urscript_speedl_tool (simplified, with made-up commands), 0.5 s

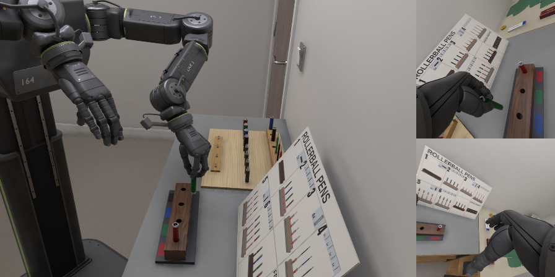R -188 267 542, 0 100 0, 81 0 -58, 81, tips 13 -10 103, 18 89 104, 3 90 105, -11 90 102, -24 88 86. L -29 474 718, 0 100 1, -75 -1 66, 5, tips 12 -30 104, 19 -44 105, 5 -50 105, -8 -36 47, -18 -35 43. Base. Camera 616, 1 46 89, 100 -2 0

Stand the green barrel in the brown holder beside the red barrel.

right: speedl(in_tool([-0.002, 0.000, 0.000, 0.00, 0.00, 0.00]), a=5)
right: rq_move(0)
right: set_thumb([0.000, 0.000, 0.000])
right: set_index([0.000, 0.000, 0.000])
right: set_middle([0.000, 0.000, 0.000])
right: set_ring([0.000, 0.000, 0.000])
right: set_little([0.000, 0.000, 0.000])
left: speedl(in_tool([0.102, -0.025, 0.038, 0.00, 0.00, 0.00]), a=5)
left: rq_move(255)
left: set_thumb([0.000, 0.000, 0.000])
left: set_index([0.000, 0.000, 0.000])
left: set_middle([0.000, 0.000, 0.000])
left: set_ring([0.000, 0.000, 0.000])
left: set_little([0.000, 0.000, 0.000])
set_base([0.000, 0.000, 0.000])
